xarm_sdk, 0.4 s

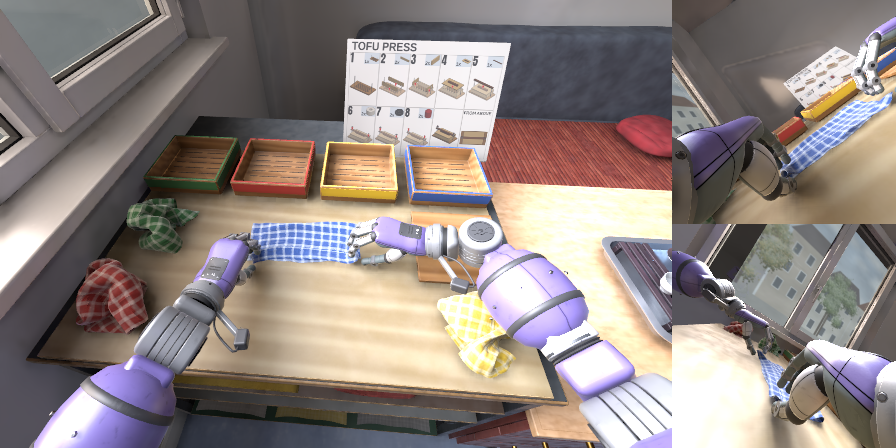R 508 -50 38, 10 59 -80, 28 75 60, 20, tips 15 30 124, 21 64 125, 4 65 125, -13 65 122. L 499 172 37, 57 -9 -82, -81 14 -57, 20, tips 15 -29 124, 21 -64 125, 4 -65 125, -13 -65 122. Base. Head 0 50. Camera 173 0 539, 64 0 -77, 0 -100 0
right.set_servo_cartesian([507.7, -49.8, 37.9, 143.3, -5.2, 163.6])
right.set_gripper_position(176)
right.move_thumb(15.0, 29.6, 124.3)
right.move_index(20.8, 64.3, 125.2)
right.move_middle(4.0, 64.8, 125.3)
right.move_ring(-12.7, 65.0, 121.8)
left.set_servo_cartesian([498.6, 171.7, 37.3, -145.0, 0.2, -99.7])
left.set_gripper_position(179)
left.move_thumb(15.4, -29.4, 124.4)
left.move_index(20.9, -64.5, 125.1)
left.move_middle(4.3, -64.7, 125.1)
left.move_ring(-12.6, -64.5, 121.9)
base.move(0.0, 0.0, 0.0)
head.move(0.1, 50.0)

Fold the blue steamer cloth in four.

right.set_servo_cartesian([505.6, -64.1, 40.7, 145.1, -4.9, 162.2])
right.set_gripper_position(352)
right.move_thumb(15.0, 19.9, 124.3)
right.move_index(20.8, 74.0, 125.2)
right.move_middle(4.0, 73.5, 125.3)
right.move_ring(-12.7, 74.2, 121.8)
left.set_servo_cartesian([488.1, 177.9, 39.9, -146.8, 0.1, -100.4])
left.set_gripper_position(352)
left.move_thumb(15.4, -18.7, 124.4)
left.move_index(20.9, -73.7, 125.1)
left.move_middle(4.3, -73.9, 125.1)
left.move_ring(-12.6, -74.3, 121.9)
head.move(0.0, 50.0)
